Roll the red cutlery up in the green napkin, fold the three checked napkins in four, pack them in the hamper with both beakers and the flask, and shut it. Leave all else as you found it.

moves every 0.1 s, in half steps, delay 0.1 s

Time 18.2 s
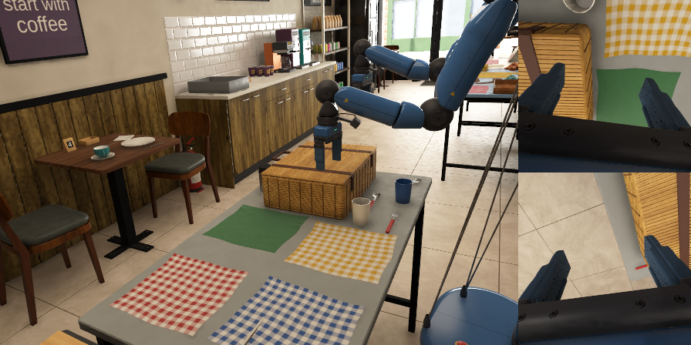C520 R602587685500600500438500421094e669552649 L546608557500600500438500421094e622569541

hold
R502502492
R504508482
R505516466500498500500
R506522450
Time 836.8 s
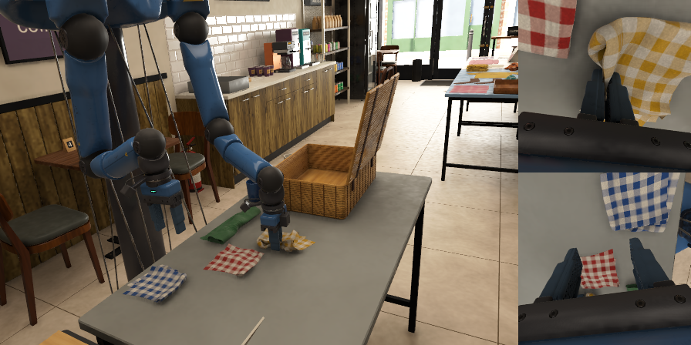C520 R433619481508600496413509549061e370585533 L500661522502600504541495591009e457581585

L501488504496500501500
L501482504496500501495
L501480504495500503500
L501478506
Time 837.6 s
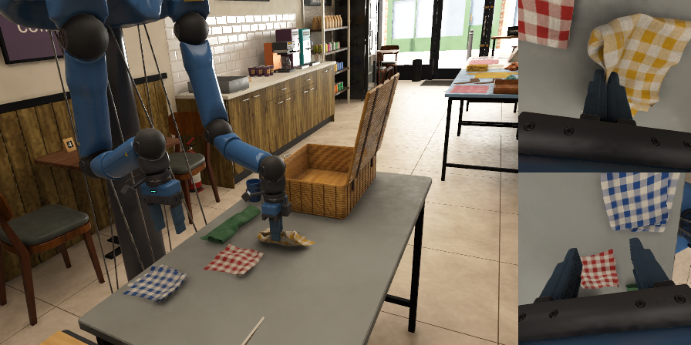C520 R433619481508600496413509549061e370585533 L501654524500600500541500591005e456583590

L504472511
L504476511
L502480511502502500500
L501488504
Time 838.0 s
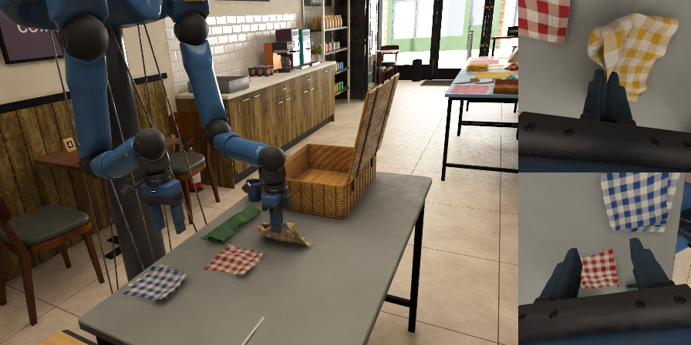C520 R433619481508600496413509549061e370585533 L502648527500600499542501591005e455584592

hold
L500498500
hold
hold
hold
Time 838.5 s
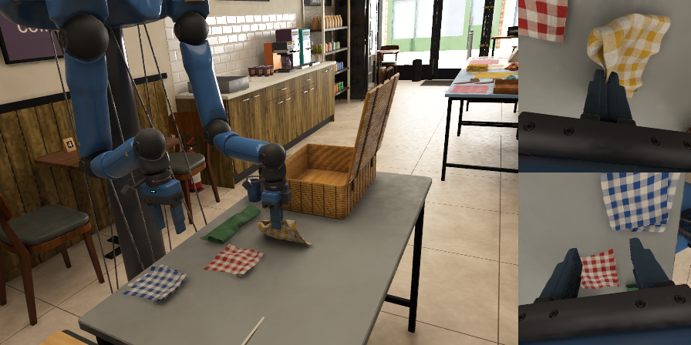C520 R433619481508600496413509549061e370585533 L502646527500600500542500591005e455584592

hold
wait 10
L500500500
L500498500
L501490506
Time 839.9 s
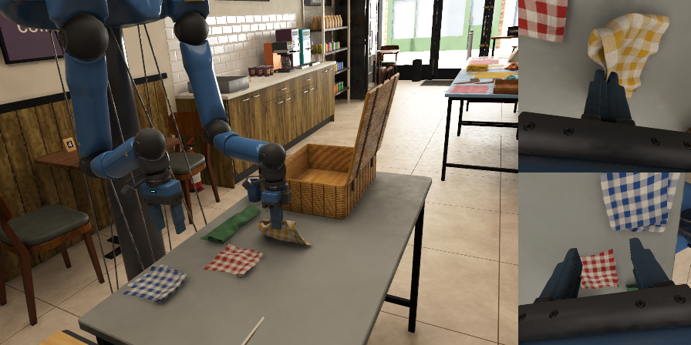C520 R433619481508600496413509549061e370585533 L502646527500600500542500591004e455584592

L502480511
L501474515500502500500
L503472515
L503472517500502500500
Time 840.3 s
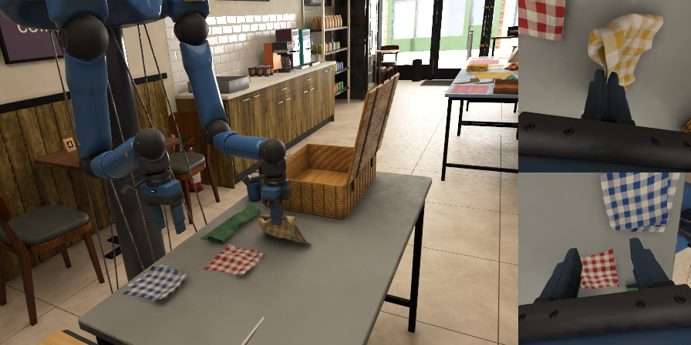C520 R433619481508600496413509549061e370585533 L502643529500600499543501590004e454585594

L503472517500504500500
L502470519
L500470520500502500500
L499472522500502500500
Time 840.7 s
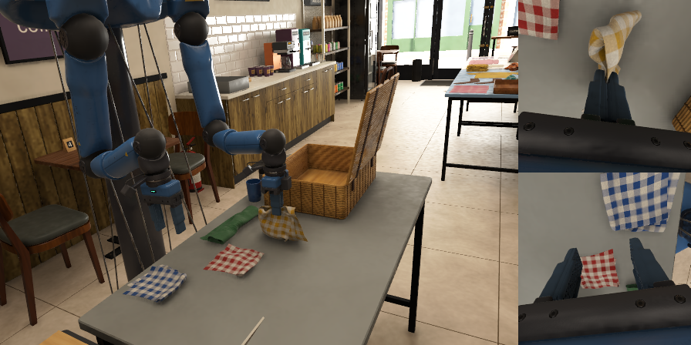C520 R433619481508600496413509549061e370585533 L503636533500600499545501589004e453585596

L499472522498502498500
L499470524498502498500
L498472528498504498500
L496474530499504496500
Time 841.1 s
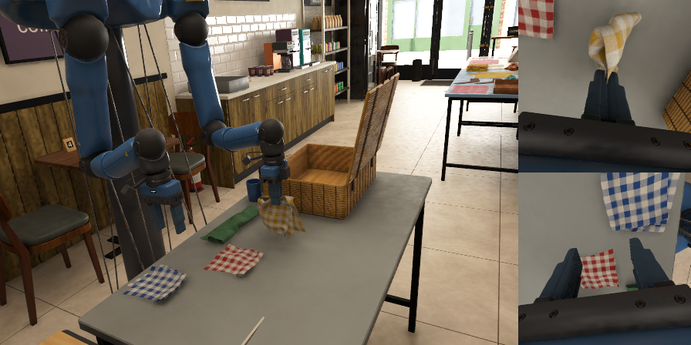C520 R433619481508600496413509549061e370585533 L503630538501600498546501589004e451586599

L496474528499502496500
L497478524
L499484516500502498500
L498492508
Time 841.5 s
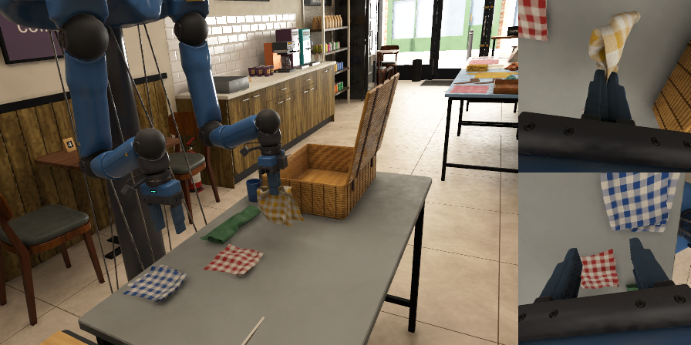C520 R433619481508600496413509549061e370585533 L502624544504600497548501588004e448587603

hold
hold
hold
hold
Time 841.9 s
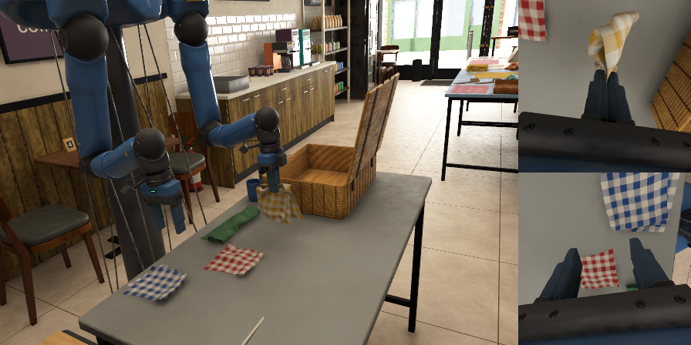C520 R433619481508600496413509549061e370585533 L502623545504600497549501587004e448587604

hold
hold
hold
hold
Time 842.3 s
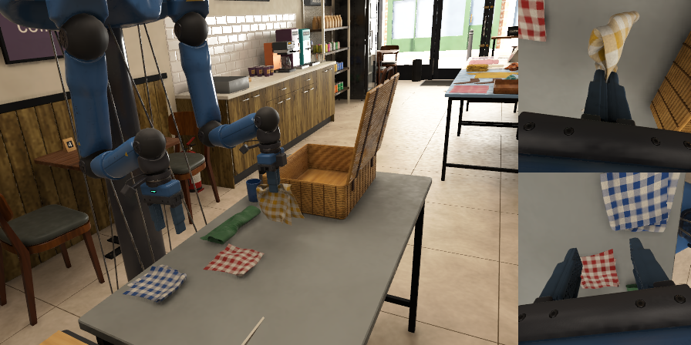C520 R433619481508600496413509549061e370585533 L502623545504600497549501587004e448587604

hold
hold
hold
R509504506504500499500
R522510511511500496500
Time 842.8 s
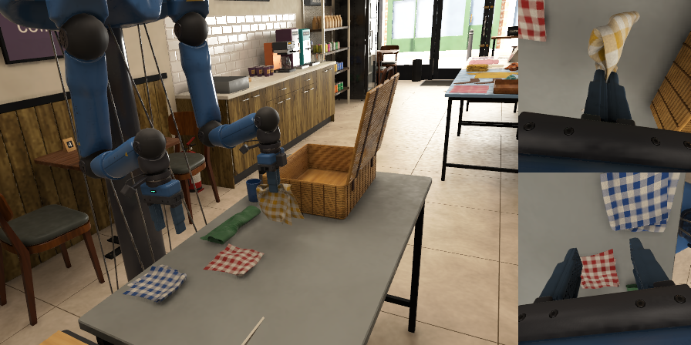C520 R433619481508600497413509549061e371585533 L502623545504600497549501587004e448587604

R535518518518498494500
R546524522522498492500
R551526527526500491500
R555526528526500491500
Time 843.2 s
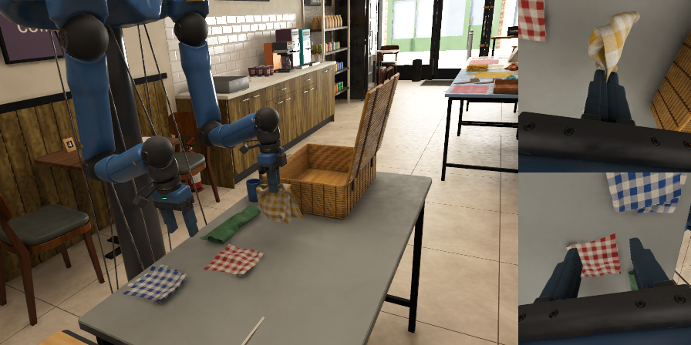C520 R441623485512599510413506549061e374586530 L502623545504600497549501587004e448587604

R555526528526498491500
R555524530527498489500
R555524532527500489500
R555522532525500489500
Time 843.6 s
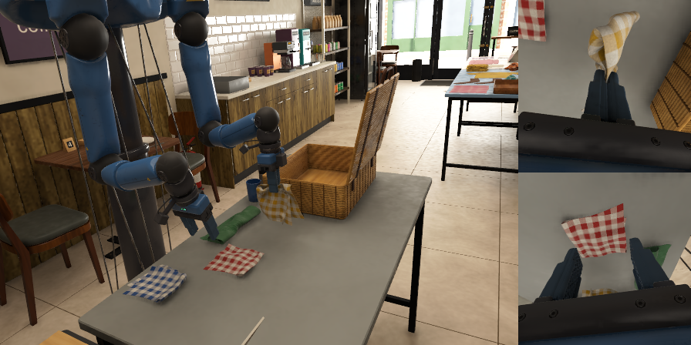C520 R454629492519593530413502549061e380587524 L502623545504600497549501587004e448587604

R552520534523498488500
R551520537523500488500
R551520537521500488500
R551518537519500488500
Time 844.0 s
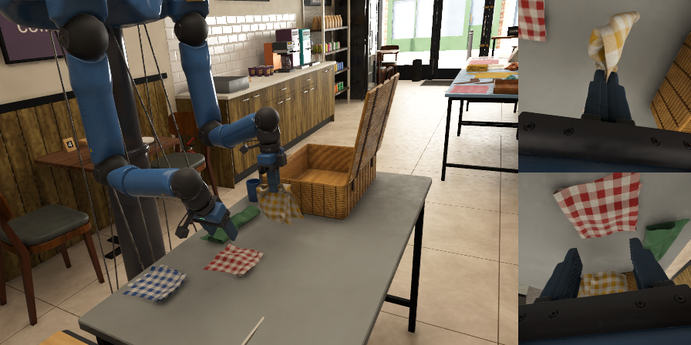C520 R466634500526585547413500549061e385588520 L502623545504600497549501587004e448587604

R553516538521500488500
R551516537521500490500
R548516535519500490500
R542514531517500489500
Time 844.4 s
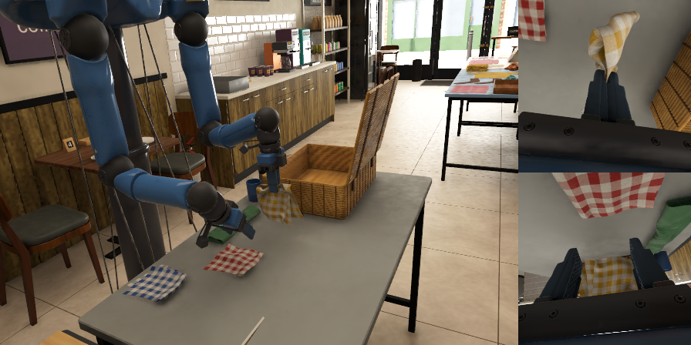C520 R477638508532574559413499549061e390588517 L502623545504600497549501587004e448587604

R532510523512500492500
R519508516507500495500
R510502508
hold
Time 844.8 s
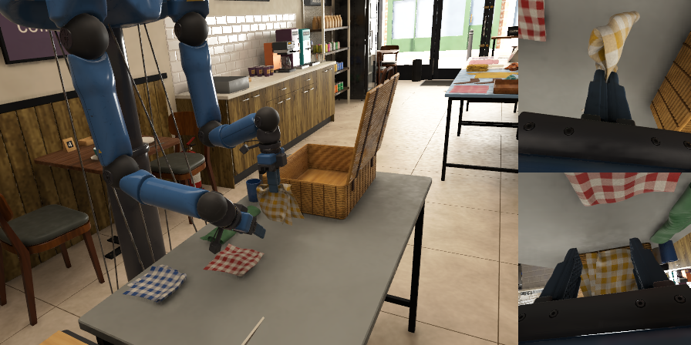C520 R484640513536567565412500548061e394587514 L502623545504600497549501587004e448587604

hold
hold
R497500495 L508508500504500499500
R494498491498500502500 L517516497509500498500
R492496488496500501500 L524522495511500496500
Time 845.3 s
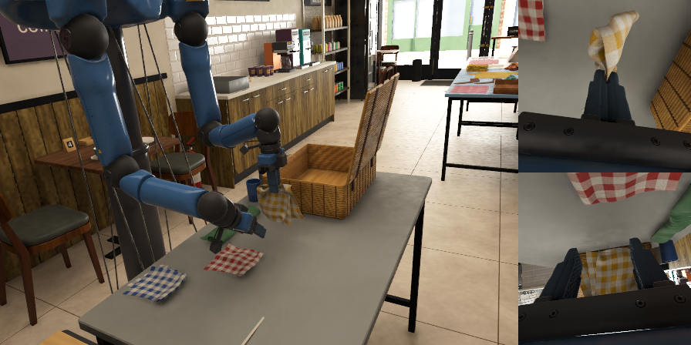C520 R484640512536567565413500548061e394587514 L502624545505600498549499587004e448587603

R491494486495500503500 L526524493513500497500
R488490481495500503500 L522526492515500497500
R487490477493500505500 L520526492515500495500
R483490474491500504500 L517528489513498495500
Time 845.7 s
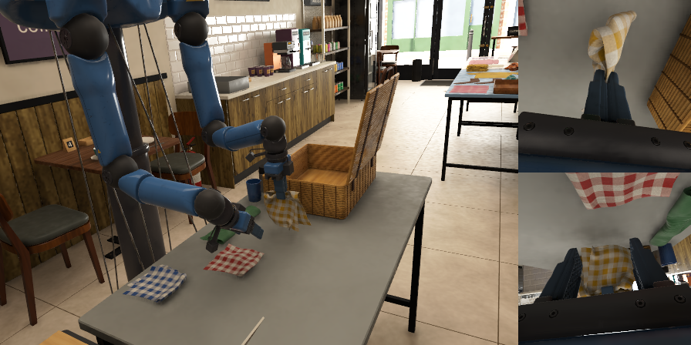C520 R481639509535570562413500549061e394587515 L508629544507599508549490587004e452586598

R481488472491500504500 L513526486511498494500
R481488472491500506500 L508524483511500494500
R481488472491500506500 L504524482511500496500
R484488470491500504500 L500524482509500496500
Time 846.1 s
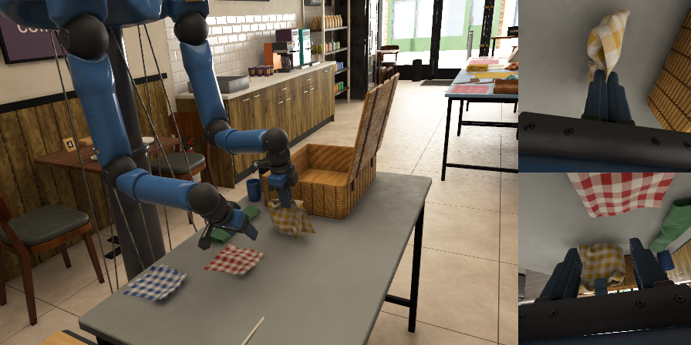C520 R478636503532576557413500549061e393588515 L511636541511598518547479586004e455584593

R482490470491500504500 L498524481507500495500
R481490472491500506500 L496522479507502495500
R483488472491500506500 L494522480507500495500
R483488472491500506500 L496520481507500495500
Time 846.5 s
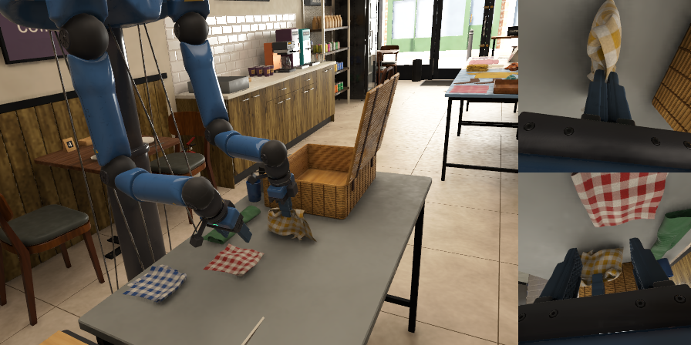C520 R474634496529581551413500549061e393588514 L510641537514596525547472584004e457583588

R483490472491500504500 L494520480505500497500
R483492472491498504500 L492520480505500497500
R484492470489498506500 L492518482505500497500
R486492470489498506500 L492518482505500497500
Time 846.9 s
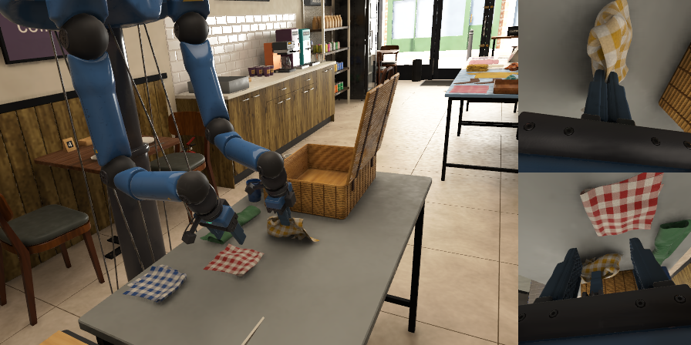C520 R470632490526585546413500548061e393587514 L509646532516594530546466582004e458581583

R487492473489498504500 L492518482505500497500
R487494473489498504500 L492518482505500497500
R487496473491496504500 L494516482
R487496473491496506500 L493516484502500498500
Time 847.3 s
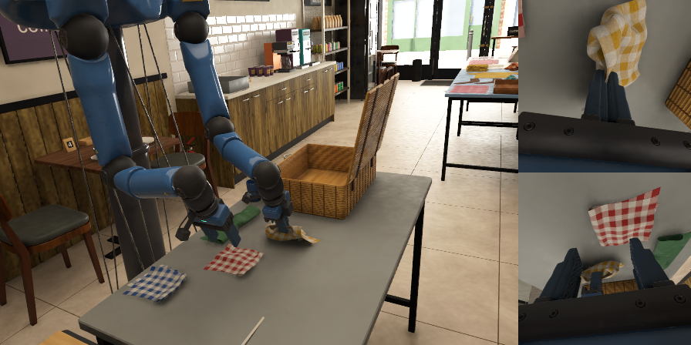C520 R467630483522590538412502547061e394587513 L507650528519592533545462581004e459578577

R487496473489498506500 L493516484504500499500
R489496473489498504500 L491516484
R489496475489496504500 L491514484502500498500
R489496475489496504500 L493514486
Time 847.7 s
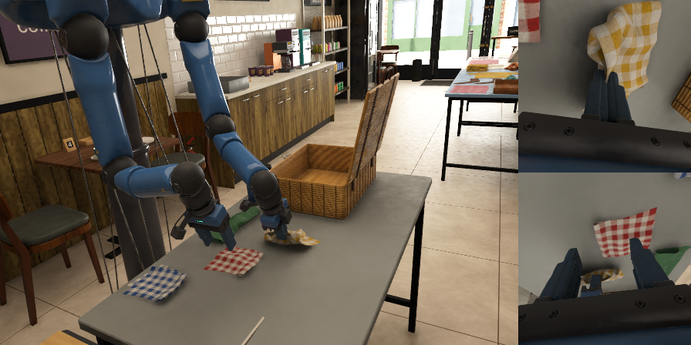C520 R464630477518593532411502545061e395587512 L506654525519591535544460580004e460575572

R491498476491496504500 L495514487
R492498478491496504500 L493514486500500498500
R494498482493498503500 L493514486502502498500
R495498487496498501500 L495512487
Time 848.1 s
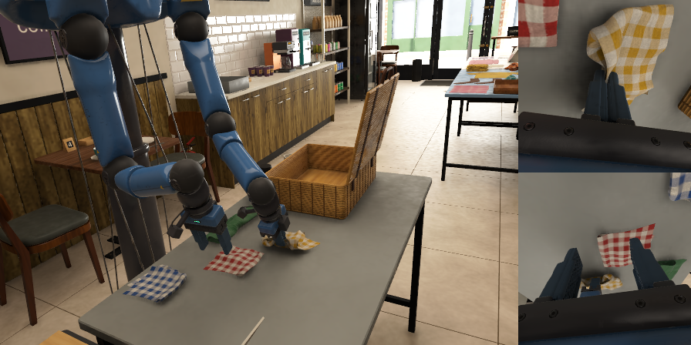C520 R462629472514596525409502542061e396587511 L504657521520591537544458580004e461572567

R496500491496500501500 L496510489
R497500495498500502500 L497506493
hold
hold
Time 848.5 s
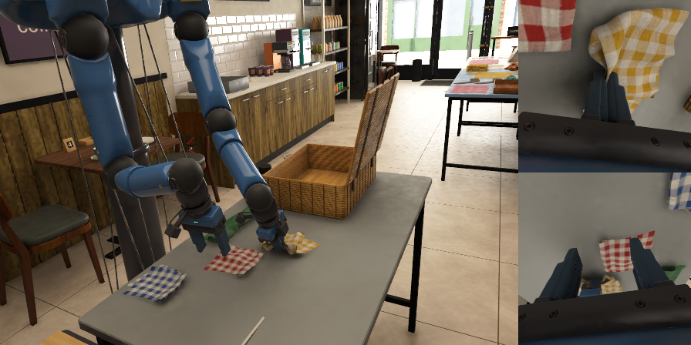C520 R461629470513597523409502541061e396587510 L503659519521590537544457579004e462569562

hold
L501496506500500500510
L504492511500500500522
L506492511
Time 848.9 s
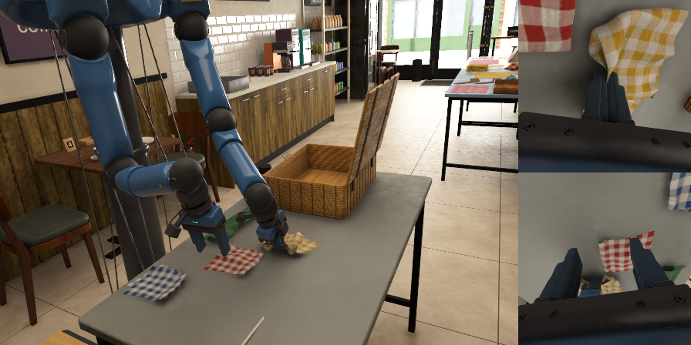C520 R461629470513597523409502541061e396587510 L503659520521591537544458579004e462570564

L506492509
L500484500498500502500
L492478488495500503500
L490472481493500505500
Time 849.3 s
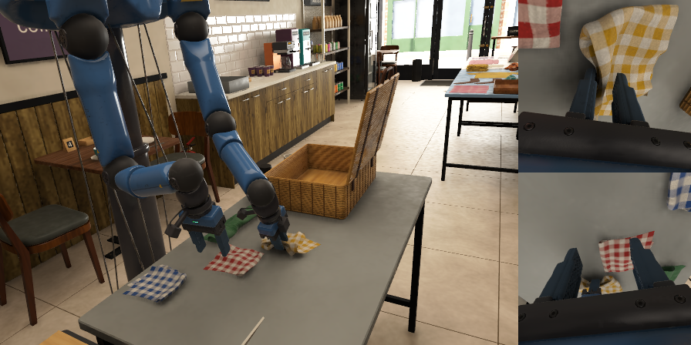C520 R461629470513597523409502541061e396587510 L504657521520591536545458579026e461572566

L488466477491504506500
L492468480490514510500
L497474485489524512500
L502480490491530512503
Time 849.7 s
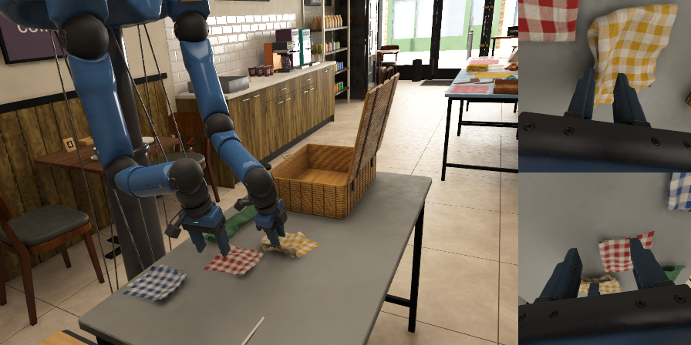C520 R461629470513597523409502541061e396587510 L502650516517594529550466579026e459574570

L505488495496532511500
L507490497496532509500
L507490497496532509500
L507490497496532511500
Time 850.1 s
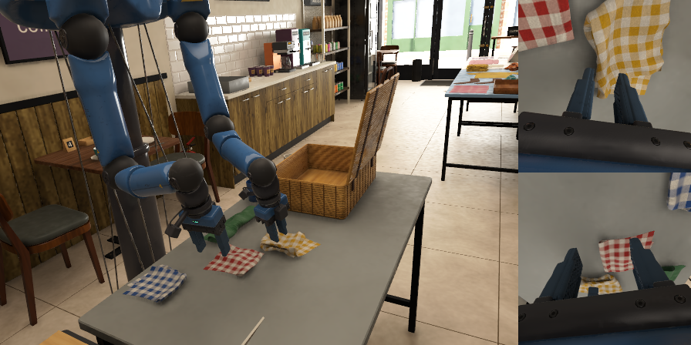C520 R461629470513597523409502541061e396587510 L503647515515597520571475566029e459576573

L507490497496532511500
L506490499496532509500
L504490499494532509500
L505492497496532509503
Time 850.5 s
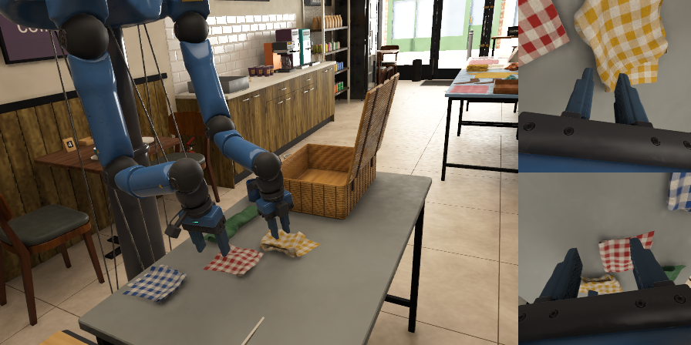C520 R461629470513597523409502541061e396587510 L504644514511598514587484547029e460577576

L505494497496532509500
L507494497496532507500
L507494497497532505500
L507494497497534505500
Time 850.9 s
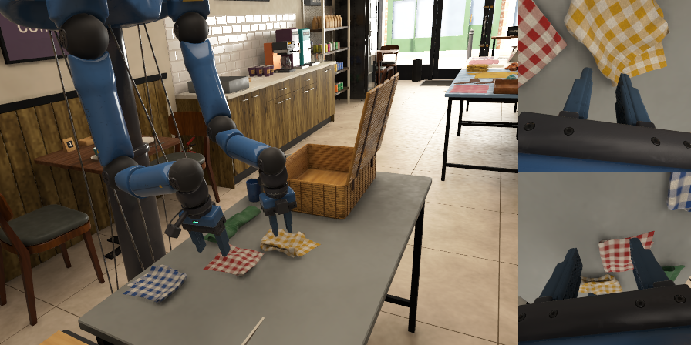C520 R461629470513597523409502541061e396587510 L505643514507599508597491525032e461578577

L505496497499534506500
L505498497499534506500
L507500497497532503500
L507502497497532503500
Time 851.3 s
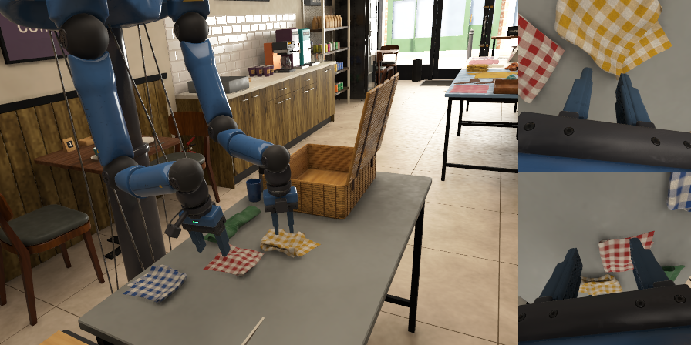C520 R461629470513597523409502541061e396587510 L507642513504600505600496498032e462578577

L505502497499534504503
L505500497500534502500
L507502497498534502500
L507502497498534502500
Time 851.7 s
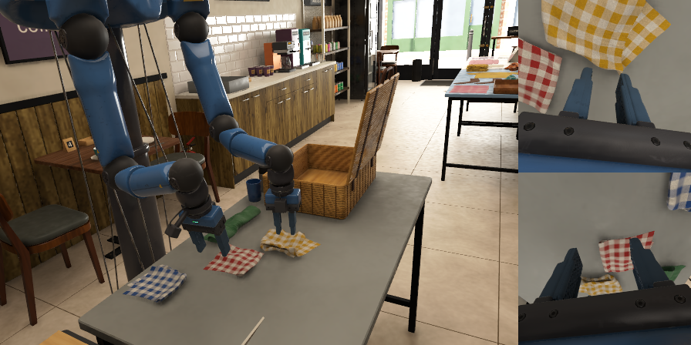C520 R461629470513597523409502541061e396587510 L508643512503600503596498473035e463577577

L507502497498534502500
L505500497498534502500
L505500497500534502500
L505502497500532502500
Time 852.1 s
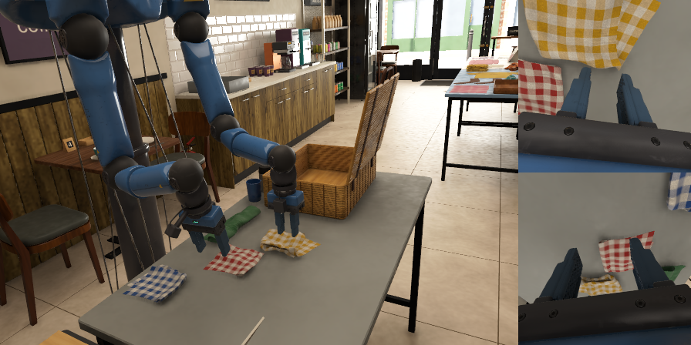C520 R461629470513597523409502541061e396587510 L509643512502600501586499449035e464577577

L505502497498532502500
L505502497498534502500
L505502497500534502500
L505502497500534500500
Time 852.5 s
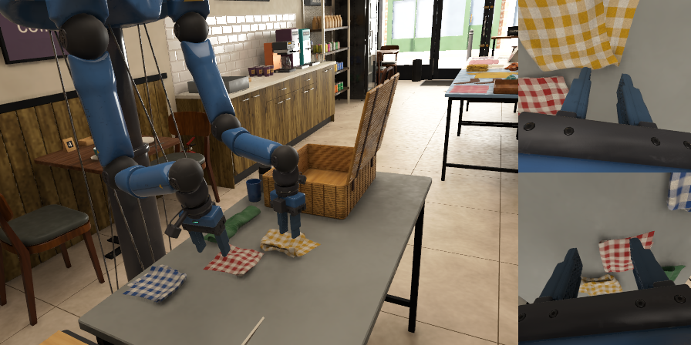C520 R461629470513597523409502541061e396587510 L511644511501600499570499428035e465576576

L504502499500534500500
L504502499500534500500
L505502497500534500500
L505502497500534500500
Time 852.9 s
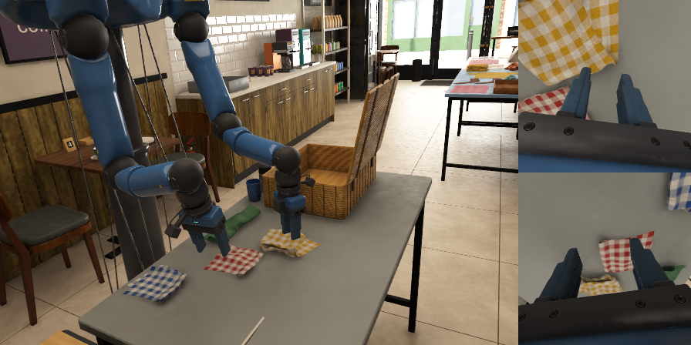C520 R461629470513597523409502541061e396587510 L512644510500600500548500413035e466575575

L502502498500534500500
L502502498500534500500
L504502499498534500500
L504502499498532500500
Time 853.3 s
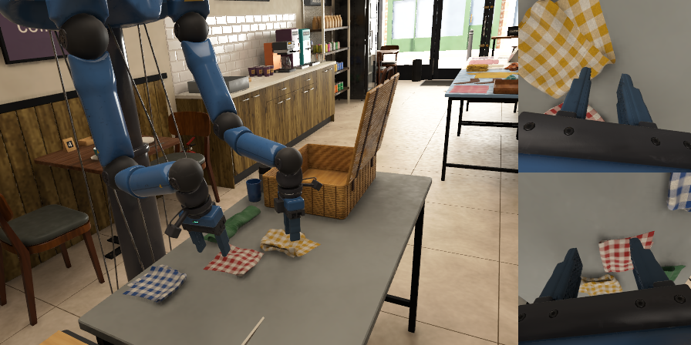C520 R461629470513597523409502541061e396587510 L512645510500600500524500403035e467575574

L502504498500532500500
L502502498500534500500
L502502498500534500500
L502502498500530500500
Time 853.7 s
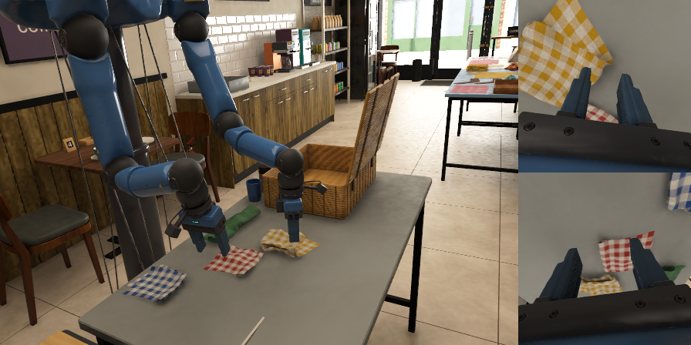C520 R461629470513597523409502541061e396587510 L513646509500600499498499400035e467574574

L502502498500526500500
L502500498500518500500
L502500500500512500500
hold
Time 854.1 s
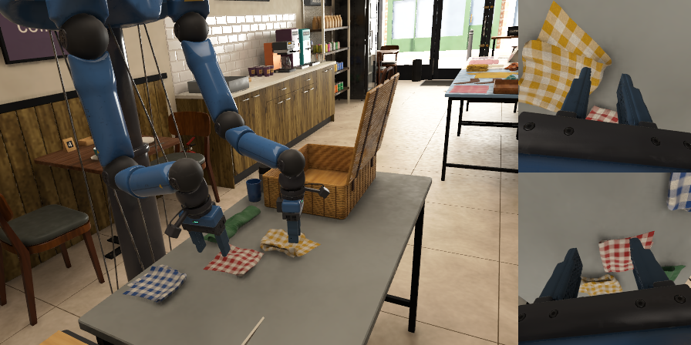C520 R461629470513597523409502541061e396587510 L514646509499600499477499403035e468574573

L500500500
hold
hold
L498508502500508500500
L498520502502516502500
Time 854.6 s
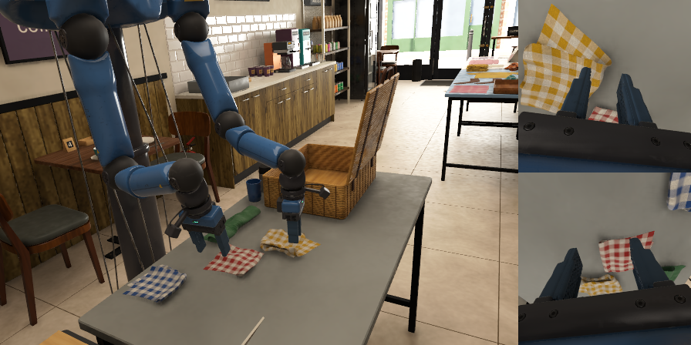C520 R461629470513597523409502541061e396587510 L514646509499600499476499403035e468574573

L497528503503520505500
L499530504503520507500
L499528504501514504500
L500524502500508502500
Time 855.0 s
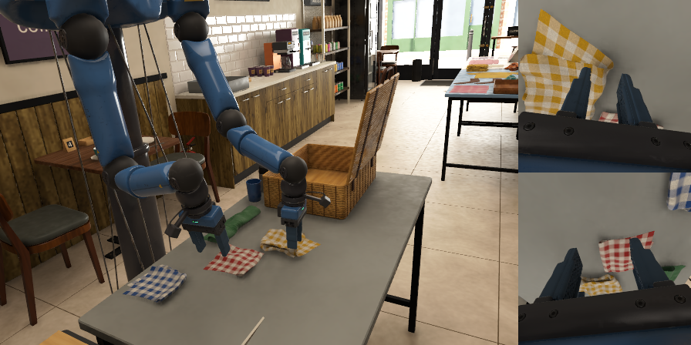C520 R461629470513597523409502541061e396587510 L513652510496600501463500407035e470571571

L498520502
L498516500
L498516500
L500514500
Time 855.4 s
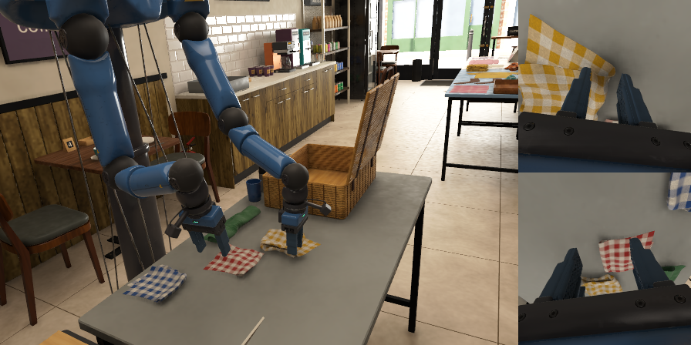C520 R461629470513597523409502541061e396587510 L513657510495600501459499409035e472570569

L500508500
hold
hold
L500498500500500500483
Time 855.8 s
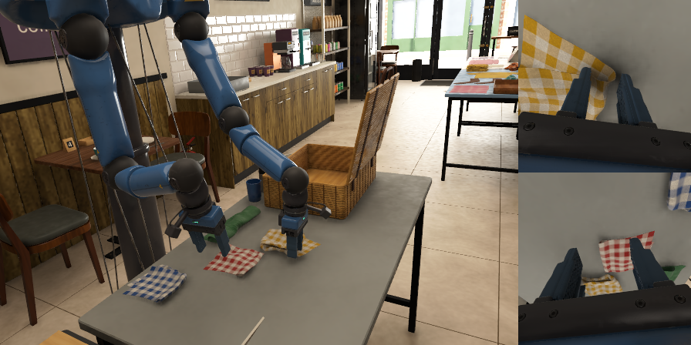C520 R461629470513597523409502541061e396587510 L513659510495600501459499409035e472569568

hold
L500500500
hold
hold
